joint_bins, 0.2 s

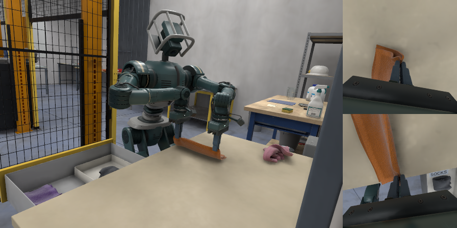R joints 79 42 -87 131 -99 92 -104, 318 -122 223, 0 0 -100, 21 -98 0, 6. L joints 84 -7 -86 54 -97 90 -106, 515 -82 223, 0 0 -100, 22 -98 0, 4. Torso joints 376. Base. Camera 1024 -820 568, -72 65 -24, 66 75 8

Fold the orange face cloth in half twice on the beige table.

124 138 125 128 122 124 119 18 125 115 126 109 126 123 122 0 128 128 128 128
